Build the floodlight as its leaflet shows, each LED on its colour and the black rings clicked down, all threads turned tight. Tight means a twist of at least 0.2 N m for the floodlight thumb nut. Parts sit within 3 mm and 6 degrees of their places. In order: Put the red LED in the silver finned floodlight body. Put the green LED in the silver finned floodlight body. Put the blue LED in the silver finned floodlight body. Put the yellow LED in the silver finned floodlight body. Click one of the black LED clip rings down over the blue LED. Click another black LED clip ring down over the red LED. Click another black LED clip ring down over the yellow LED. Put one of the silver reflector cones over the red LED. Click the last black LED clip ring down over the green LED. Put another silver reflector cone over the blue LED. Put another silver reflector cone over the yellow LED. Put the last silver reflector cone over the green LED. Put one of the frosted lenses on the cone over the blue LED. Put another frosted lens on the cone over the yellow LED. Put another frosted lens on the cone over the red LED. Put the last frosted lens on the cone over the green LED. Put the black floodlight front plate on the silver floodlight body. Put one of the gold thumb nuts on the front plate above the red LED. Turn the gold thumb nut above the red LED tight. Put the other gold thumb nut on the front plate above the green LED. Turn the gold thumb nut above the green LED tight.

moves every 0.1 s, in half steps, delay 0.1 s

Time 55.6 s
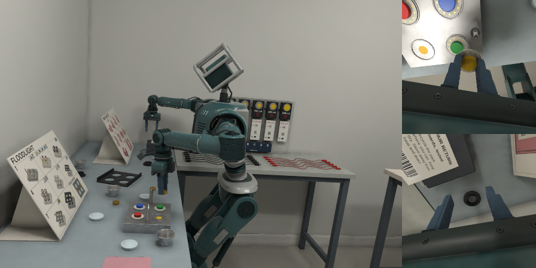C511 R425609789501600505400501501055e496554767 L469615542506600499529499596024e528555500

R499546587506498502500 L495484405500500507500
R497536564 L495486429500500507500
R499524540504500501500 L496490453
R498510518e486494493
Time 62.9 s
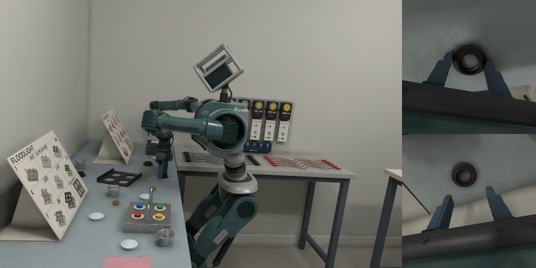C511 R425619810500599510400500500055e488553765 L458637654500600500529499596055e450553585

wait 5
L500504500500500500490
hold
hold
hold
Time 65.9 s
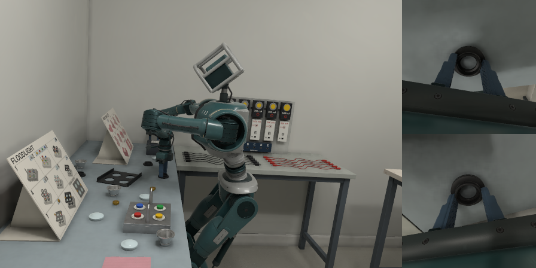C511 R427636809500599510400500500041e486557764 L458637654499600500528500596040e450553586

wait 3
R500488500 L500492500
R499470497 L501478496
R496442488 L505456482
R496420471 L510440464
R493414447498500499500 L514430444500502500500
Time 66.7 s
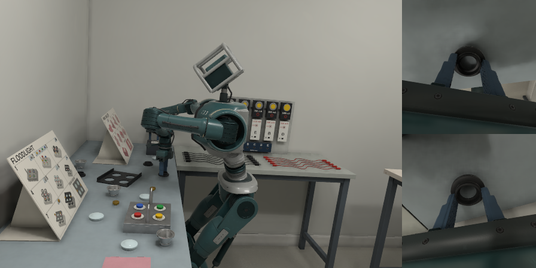C511 R427631808500599510400500500041e489556765 L459632653500600500528500596040e450550583

R492420427 L516428434
R488432412 L517430426
R489444403 L519432423
R489460396 L518434420e528452417
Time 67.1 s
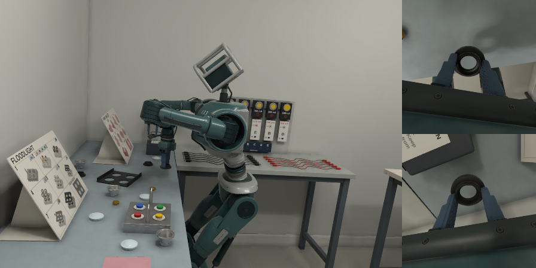C511 R425614794500600510400500500041e497555767 L462618640499600501529499596040e452540569

R490472391 L518438420
R489486388 L518444425
R492498385498500499500 L516452431498500499500
R493508386 L511466449
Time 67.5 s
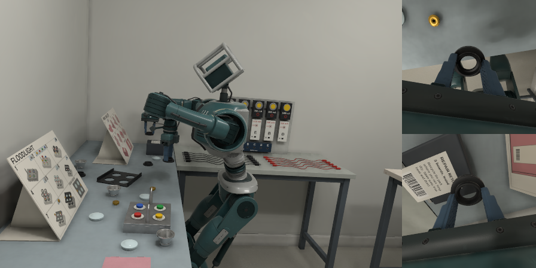C511 R422607771500599510400500500041e497554767 L466604624499600501529499596040e458532551

R495512387 L506478470
R493510386 L502490487
R493508386e455482484
R492502385e452472482
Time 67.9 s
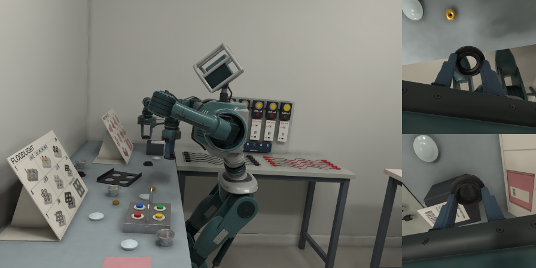C511 R421609748500599510400500500041e492553766 L468599616500600500528500596040e463530543

R492498388e444476476
R493496386e438478470
R493496386 L500500500
R493494386
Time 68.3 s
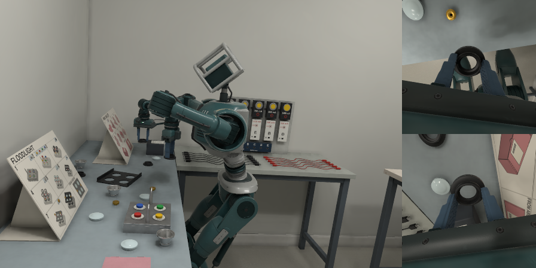C511 R419609724500599510400500500041e480548761 L468599616500600500528500596040e463530543

R493496386
R493498386
R493500386e429480437
R493500386498500499500e431478428
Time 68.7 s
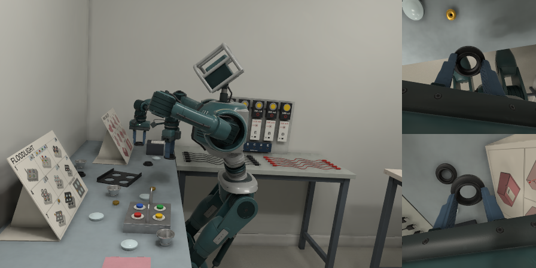C511 R418608700500599510400500500041e466544751 L467599616500600500528500596040e463530543

R493500386
R493500386500500500500
R493500386500500500500
R493502386
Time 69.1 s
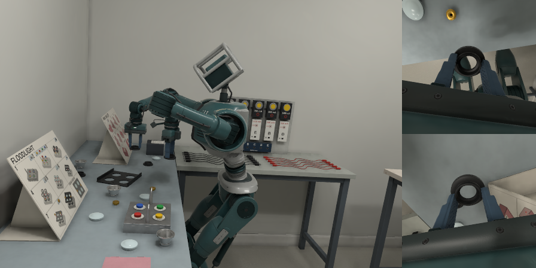C511 R416608676500599510400500500041e452540735 L467599616500600500528500596040e463530543

R495502387
R495502387e463494402
R493502386
R492502388
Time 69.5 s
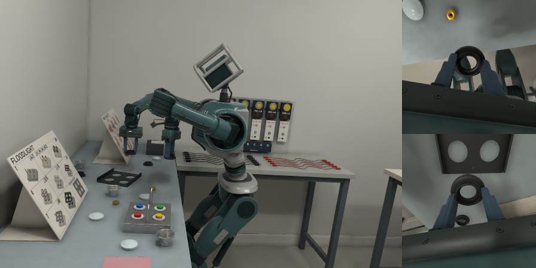C511 R415608652500599510400500500041e442540715 L467599616500600500528500596040e463530543

R493504386
R493504386
R495504387
R493502393
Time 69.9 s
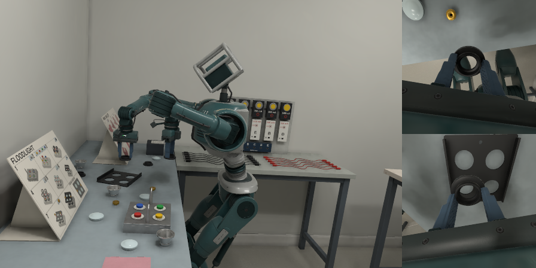C511 R413609628500599510400500500041e438541692 L467599616500600500528500596040e463530543

R494504403
R494502428
R496502456
R496500481
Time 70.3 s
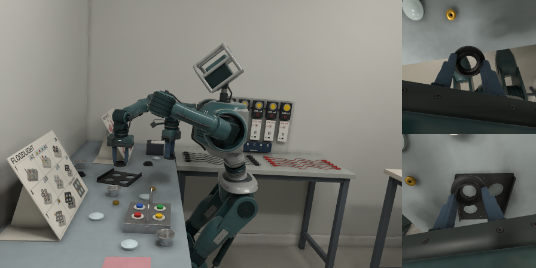C511 R412610608500599510400500500041e440545672 L467599616500600500528500596040e463530543

hold
hold
hold
B500502502
B500506510
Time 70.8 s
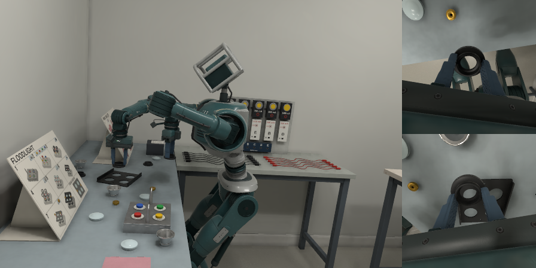C511 R412610606500599510400500500041e441546669 L467599616500600500528500596040e463530543

B500512520
B500519531
B499525540
L501500498 B499530548
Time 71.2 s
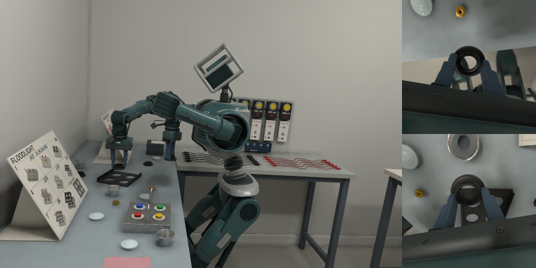C511 R414610596499600510400500495041e440546660 L469599609500600500523500597040e468530535

B499533554
B499535558
B498536559
B498536558
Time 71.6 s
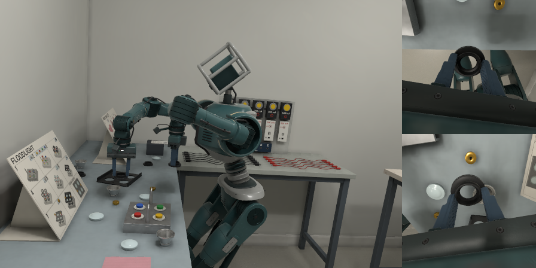C511 R424610565498599510402500480041e440546632 L476599586500600500508500600040e487530513

B498534556
B499531551
B499527544
B500522536
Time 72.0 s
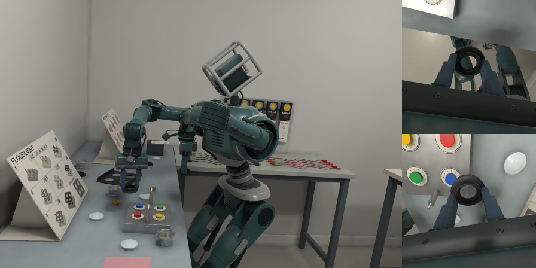C511 R440610534496599509407500464041e444546603 L488599563500600500492500600040e510530493

B500516526
B500509515
hold
hold
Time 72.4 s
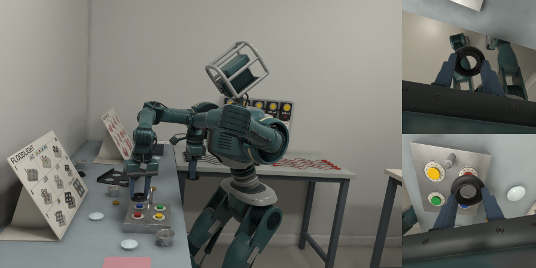C511 R450610519495599509410499457041e448546588 L495599552500600500484500599040e523530484

hold
hold
hold
R499512502
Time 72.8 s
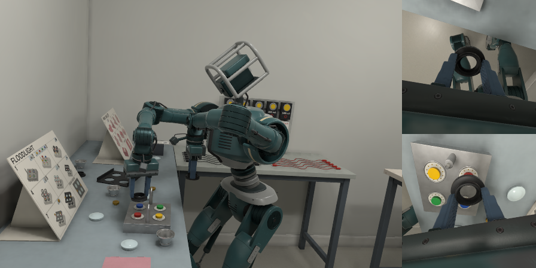C511 R449610519495599509410499457041e448546589 L495599553500600500484500599040e523530485

R497528505
R495550507
R497562505
R498556503
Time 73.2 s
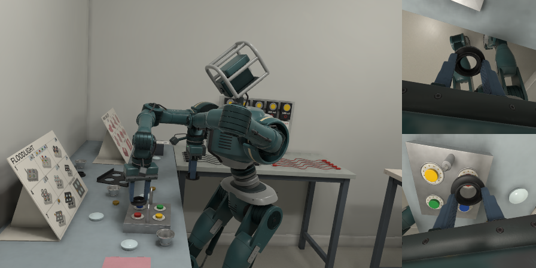C511 R449615520495599509410500457041e448548589 L495599553500600500484500599040e523530484

R499540502
R500520500
hold
hold
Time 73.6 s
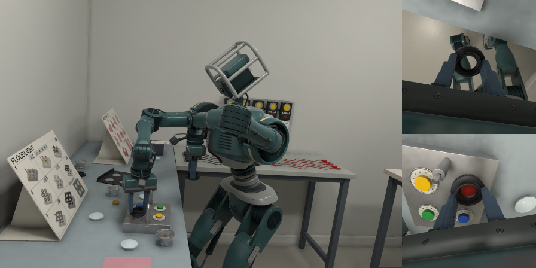C511 R449624521495599509410500457041e447553589 L495599553500600500484500599040e523530484

hold
R500508500
R500516500
R500516500
hold
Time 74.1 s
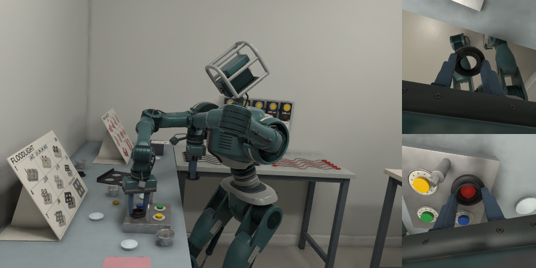C511 R449626521495599509410499457041e448554588 L495599553500600500484500599040e523530484

hold
hold
R500506500
R500514500
R500520500
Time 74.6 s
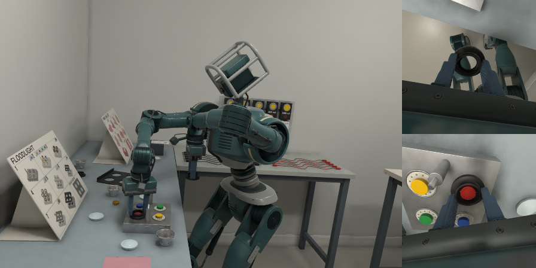C511 R449627521495599509410499457041e448555588 L495599553500600500484500599040e523530484

R500524500
R500516500
R498502499
R498500499
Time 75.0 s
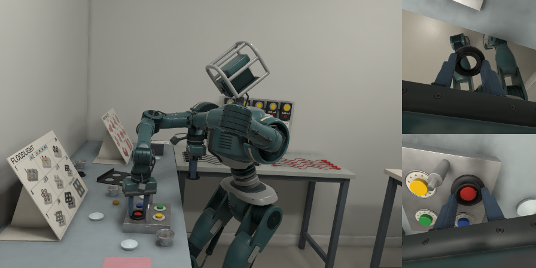C511 R449627521495599509410499457041e448555588 L495599553500600500484500599040e523530484

hold
hold
hold
R500500500500500500500
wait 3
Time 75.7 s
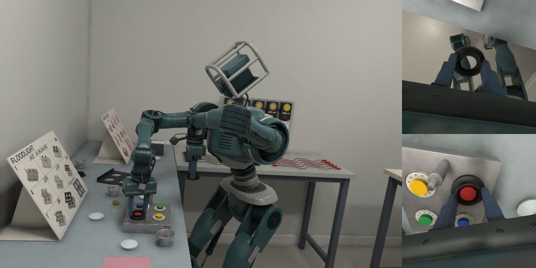C511 R449627521495599509410499457041e447555588 L495599553500600500484500599040e523530484

R500500500500500500510
R500500500500500500509
hold
hold
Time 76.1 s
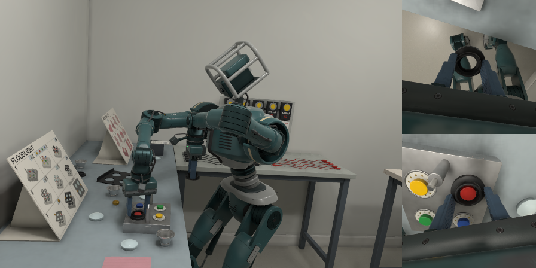C511 R449627521495599509410499457050e447555588 L495599553500600500484500599040e523530484

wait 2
R500486500
R497472505498502499505
R485468536497504498500
R470474572495506497500 L497500501
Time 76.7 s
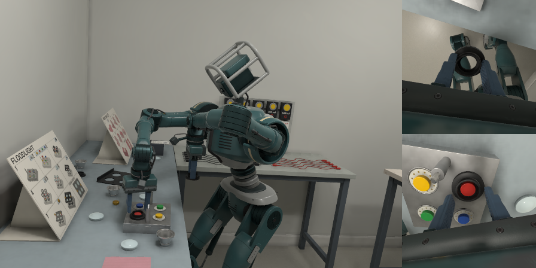C511 R448624522495600508410499457055e447553589 L495599553500600500484500599040e523530484

R463480596495510497500 L487502498
R465482604493510495500 L471504492
R467484608492510497500 L445506484
R467484611492510497500 L420510475499502502500
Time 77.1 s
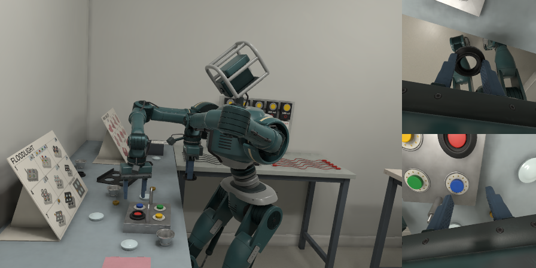C511 R441619541498600503407499463055e435548608 L491600552500600500484500599040e522531485

R471490613493510495500 L405512469
R477492615495508497500 L398514464
R484496615494508498500e494492625 L397516463501500503500
R490500614492506497500e505496630 L398518464502500501500
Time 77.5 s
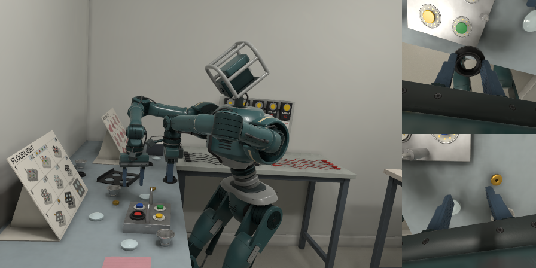C511 R436617565500600498405499469055e428546635 L471602545500600500485500599040e518535486

R496504616492506497500 L403526468
R500506616495504497500 L413534474
R501506615494504498500 L438530484499498502500
R501506615492504497500 L462520491
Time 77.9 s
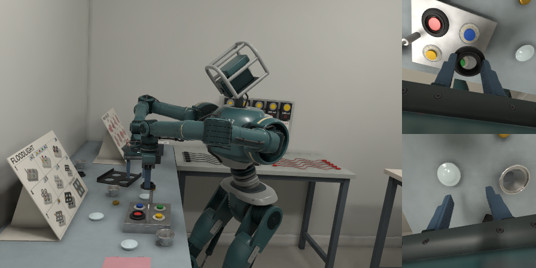C511 R435618589502600492404499473055e431546663 L453608538501600500485500599040e511541491

R500504616492502497500 L483510496
R496500616492502497500 L494504498
R493498616494502498500
R493498616497504498500
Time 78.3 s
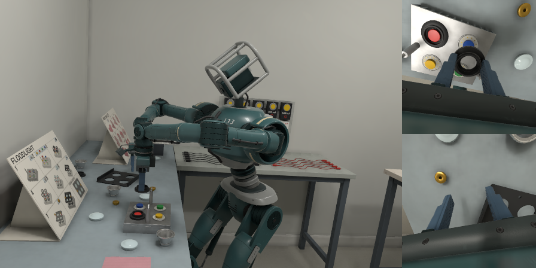C511 R435618613503599485403499475055e445552691 L449610537500600500484500599040e509543493

R495500618498502499500
R496502619
R498504620e609536553
R498506620504502501500
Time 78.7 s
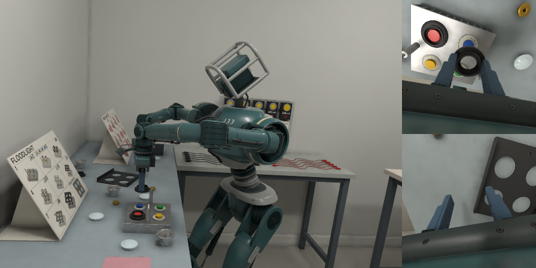C511 R435618638504599484403500476055e468559709 L449610537500600500484500599040e509543493

R499506618506502502500
R498504620509500501500 L500500500
R495502620509500501500e577518514
R495504620511500502500e565512508
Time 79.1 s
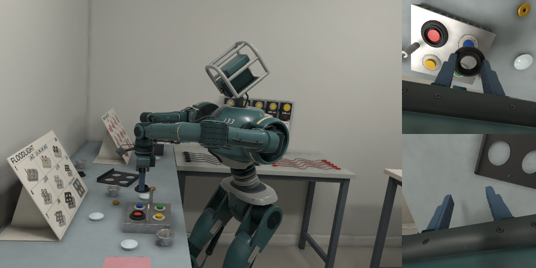C511 R434619663503599487403500476055e489564716 L449610537500600500484500599040e509543493

R495504620511500502500e557508505
R493502619512500503500e547502503
R492500614512500503500e538500502
R492500604511500502500e526496501
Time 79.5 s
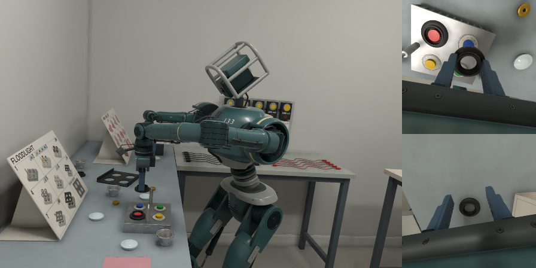C511 R434620688501600495403500476055e501566718 L449610537500600500484500599040e509543493

R495500579509500501500e514496500
R497500551506500502500
R499500523
hold
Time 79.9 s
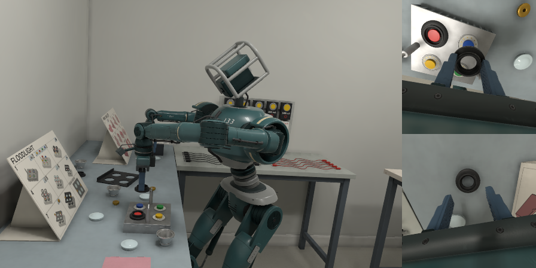C511 R433620702500600499403500476055e506566718 L449610537500600500484500599040e509543493

hold
hold
hold
R500500500 L497512498
L495526497
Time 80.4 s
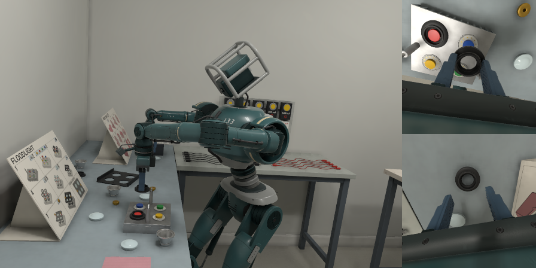C511 R433620702500600500403500476055e506566718 L449610537500600500484500599040e509543493

L493550495
L493564495
L496556499
L498538499
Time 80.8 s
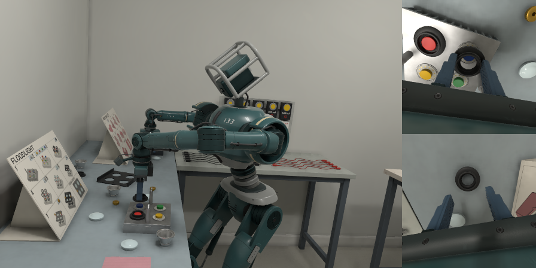C511 R433620702500600500403500476055e506566718 L448621537500600500484500599040e507548493

L500518500
hold
L500500500
hold
L500502500
L500510500
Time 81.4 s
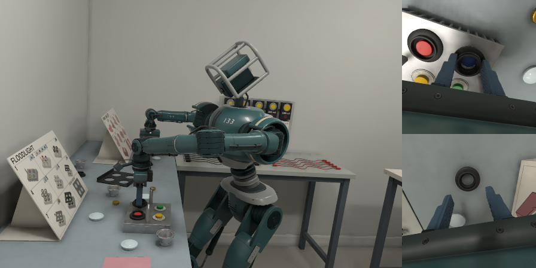C511 R433620702500600500403500476055e506566718 L448624537500600500484500599040e507551494

L500518500
L500514500e498500503
hold
hold
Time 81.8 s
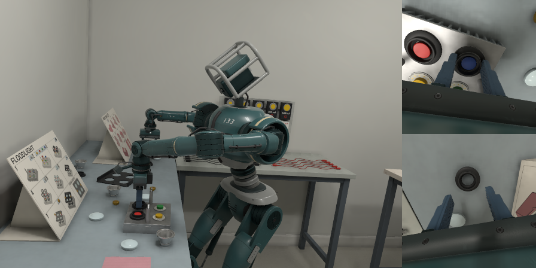C511 R433620702500600500403500476055e506566718 L448627537500600500484500599040e506552494

hold
L500508500
L500516500
L500520500
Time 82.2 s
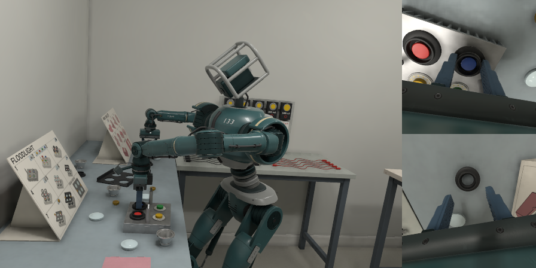C511 R433620702500600500403500476055e506566718 L448628537500600500484500599040e506551494

L501522498
L501514498
L501502498
hold
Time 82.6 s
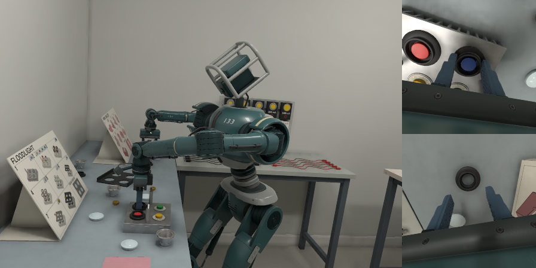C511 R433620703500600500403500476055e506566718 L448628537500600499484500599040e506552494

L498498499
hold
hold
L498498499501500498510
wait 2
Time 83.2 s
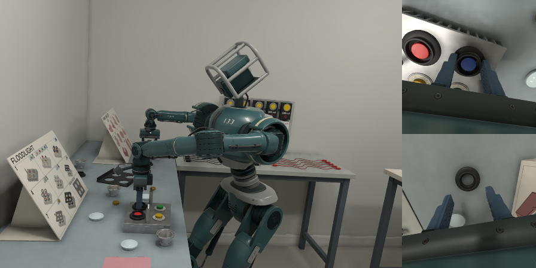C511 R433620702500600500403500476055e506566718 L448628537500600500484500599041e506552494

L502500501
hold
hold
hold
R501518498
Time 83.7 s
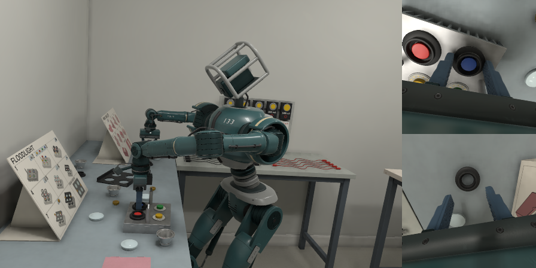C511 R433620702500600500403500476055e506566718 L448628537500600500484500599050e506552494

R501538498
R503562499
R504576498e497512498
R503566499
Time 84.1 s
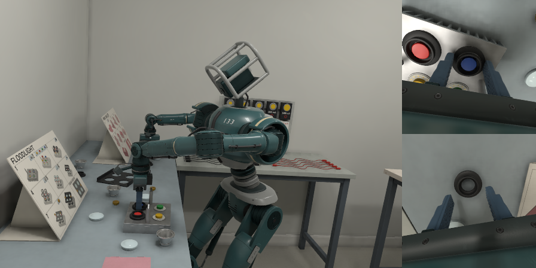C511 R433629702500600500403500476055e506566718 L448628537500600500484500599050e506552494

R500542500500502500500
R500518500
hold
hold
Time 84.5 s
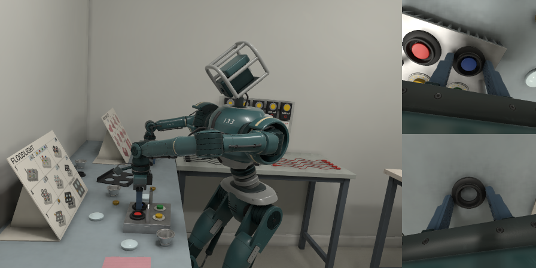C511 R433637702500600500403500477055e505568718 L448628537500600500484500599050e506552494

R500500500500500500478
hold
hold
hold
hold
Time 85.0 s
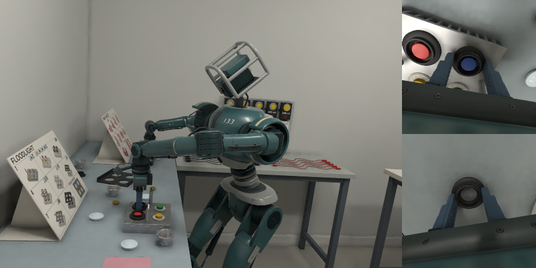C511 R433637702500600500403500477041e505567718 L448628537500600500484500599050e506552494

hold
R500486500 L500486500
R502474494500500500490 L502468497500500500524
R505468465497498501500e503502499 L517446482
R509470431496498499500e496504499 L534432465
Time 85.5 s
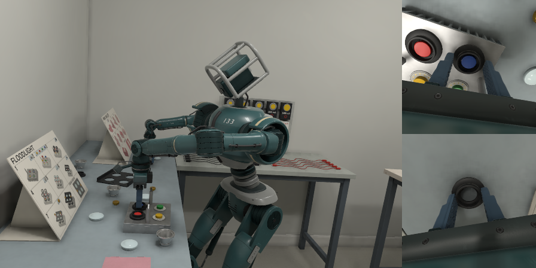C511 R433634702500600500403500477040e505567718 L448625536500600500484500599054e507550494

R512472404494498498500e481500499 L551428447
R513476393492498497500e471498500 L561434435
R514478388492498497500e464498500 L569442428500500500500
R514478388492498497500e458502498 L574452424
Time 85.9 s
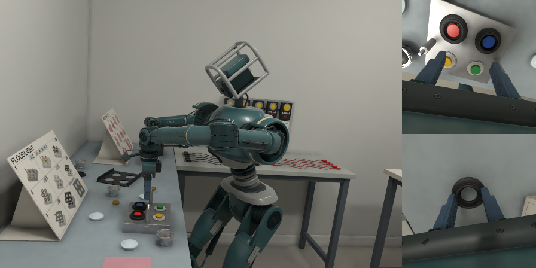C511 R435629684501600496403500475040e502567718 L458611527500600500484500599074e518542484

R514476388492498497500e449500497 L576466421500502500500
R515476389492498497500e437490493 L577480419
R515478389492498497500e429490487 L578486415
R515478389492498497500 L578486415
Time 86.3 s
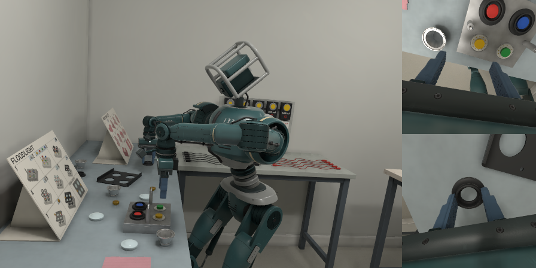C511 R438624660502600491403500474040e491566717 L474603511499600500485500599074e538539473

R515478389494498498500 L574486420
R518480389494498498500 L568488430
R520480390 L549490446
R520482390 L531492465
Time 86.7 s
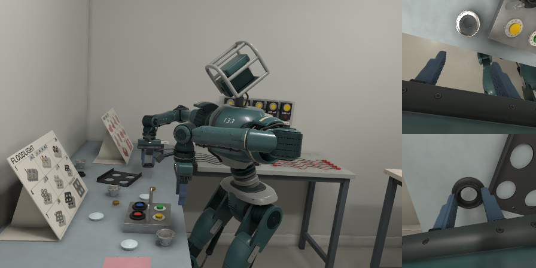C511 R442619637504599487404500473040e472561711 L489600494500600500485500599074e560541468

R518482389500502500500 L514496483
R517482390
R516480392502502501500
R516478392502502501500e415450383
